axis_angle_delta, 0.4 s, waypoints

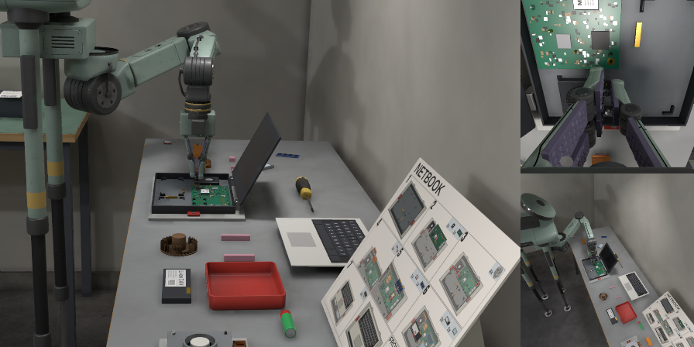R 492 -138 52, 0 0 -100, -100 -1 0, 6. Base. Camera 465 -2031 592, 9 96 -28, 100 -9 4

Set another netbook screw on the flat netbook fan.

position: 0.0 0.0 -0.9; rotation: -0.83 -0.52 -0.19 0.1; gripper: 0.4
base: 0.0 0.0 0.0
